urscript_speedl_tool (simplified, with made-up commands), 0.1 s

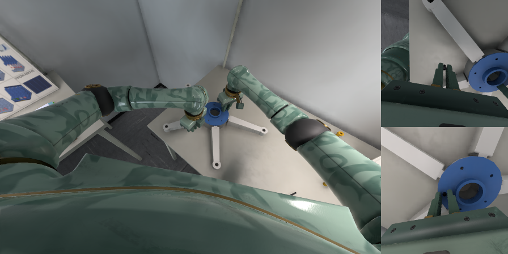R 185 551 396, 1 100 0, -91 1 -41, 16. L 13 526 268, 1 100 0, 66 0 75, 8. Base. Camera 618, 0 89 46, 100 0 0

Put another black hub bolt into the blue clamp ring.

right: speedl(in_tool([-0.002, -0.002, 0.005, 0.00, -0.01, -2.06]), a=5)
right: rq_move(219)
left: speedl(in_tool([0.000, 0.000, 0.000, 0.00, 0.00, 0.00]), a=5)
left: rq_move(255)
set_base([0.000, 0.000, 0.00])
